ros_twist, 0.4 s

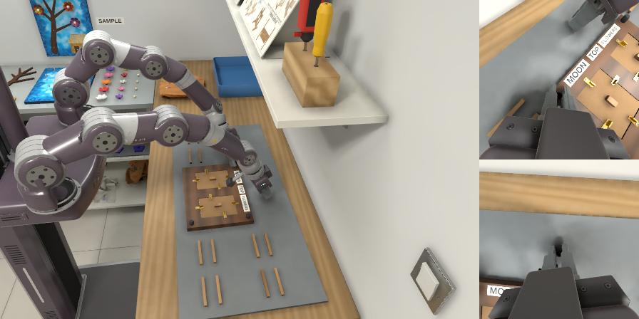R 668 -33 829, 40 10 -91, 25 -97 1, 13. L 582 133 843, 33 -49 -80, -83 -55 0, 13. Base. Camera 398 -914 1709, 15 77 -62, 99 -16 3

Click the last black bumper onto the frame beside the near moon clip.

right_twist: {linear: {x: 0.001, y: 0.000, z: -0.001}, angular: {x: 0.00, y: 0.00, z: 0.00}}
right_gripper: {position: 0.000}
left_twist: {linear: {x: 0.004, y: 0.006, z: 0.027}, angular: {x: -0.01, y: -0.01, z: 0.00}}
left_gripper: {position: 0.000}
cmd_vel: {linear: {x: 0.000, y: 0.000}, angular: {z: 0.000}}
